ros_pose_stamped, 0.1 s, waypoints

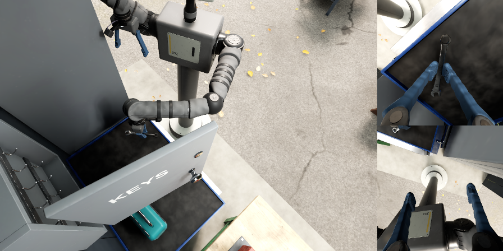R 315 -171 346, 0 0 -100, 0 -100 0, 124. L 569 -43 42, 0 0 -100, 97 26 0, 11. Camera 932 301 1093, -42 -12 -90, -35 94 4
right_pose: {position: {x: 0.3148, y: -0.1714, z: 0.3461}, orientation: {x: -1.000, y: 0.000, z: 0.000, w: 0.000}}
right_gripper: {position: 0.1240}
left_pose: {position: {x: 0.5693, y: -0.0431, z: 0.0422}, orientation: {x: 0.609, y: 0.793, z: -0.001, w: 0.001}}
left_gripper: {position: 0.0112}

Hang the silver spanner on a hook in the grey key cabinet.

right_pose: {position: {x: 0.3148, y: -0.1712, z: 0.3461}, orientation: {x: -1.000, y: 0.000, z: 0.000, w: 0.000}}
left_pose: {position: {x: 0.5687, y: -0.0410, z: 0.0422}, orientation: {x: 0.798, y: 0.603, z: -0.002, w: 0.001}}
left_gripper: {position: 0.0000}
